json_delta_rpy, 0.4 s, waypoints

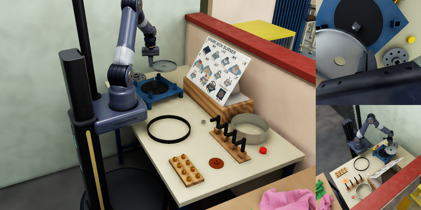R 390 323 196, -1 -1 -100, -90 43 0, 1. Base. Camera -369 -1248 965, 39 76 -53, 88 -47 -2

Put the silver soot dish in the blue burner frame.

{"arm": {"position": {"x": -67.4, "y": -11.9, "z": 2.0}, "rotation": {"roll": -0.2, "pitch": -0.4, "yaw": -13.0}, "grip": 0.00}, "base": {"forward": 0.1, "left": 0.0, "turn_left": 0.0}}
